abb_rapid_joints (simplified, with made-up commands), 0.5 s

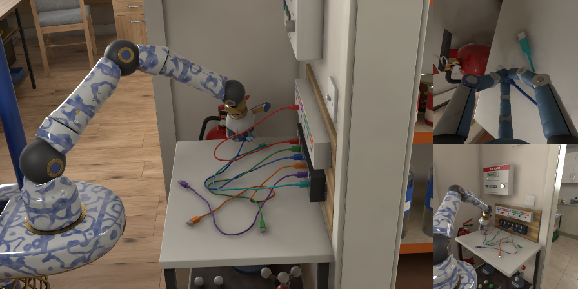R joints -51 51 -35 81 71 52 89, 572 399 908, 13 53 -84, -19 -82 -54, 8, tips 0 -8 145, 12 6 146, -13 7 146. Torso joints 514. Base. Camera 553 -1216 1763, -4 88 -48, 100 1 -6
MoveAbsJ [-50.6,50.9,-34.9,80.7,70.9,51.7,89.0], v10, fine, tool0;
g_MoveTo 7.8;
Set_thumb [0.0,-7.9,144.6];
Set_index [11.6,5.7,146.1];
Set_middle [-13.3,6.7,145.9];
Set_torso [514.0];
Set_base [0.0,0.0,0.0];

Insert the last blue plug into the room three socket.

MoveAbsJ [-52.0,49.8,-37.6,79.8,70.2,54.0,91.1], v40, fine, tool0;
g_MoveTo 0.0;
Set_thumb [0.0,-8.4,144.1];
Set_index [-2.4,3.7,139.1];
Set_middle [-0.4,4.3,139.9];
